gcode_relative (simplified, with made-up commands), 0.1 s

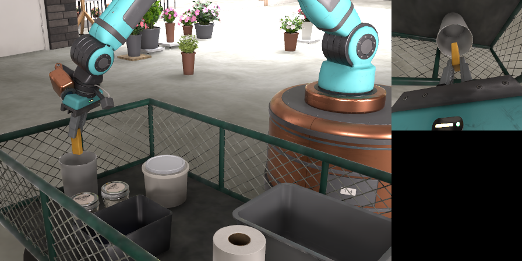R 951 -56 194, 23 -25 -94, 74 67 0, 15. Camera 1147 1094 603, -41 -85 -34, -90 44 -1

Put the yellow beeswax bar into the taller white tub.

G91 G1 X0.5 Y-0.1 Z-5.4 A0.0 B0.0 C0.0 S10.0
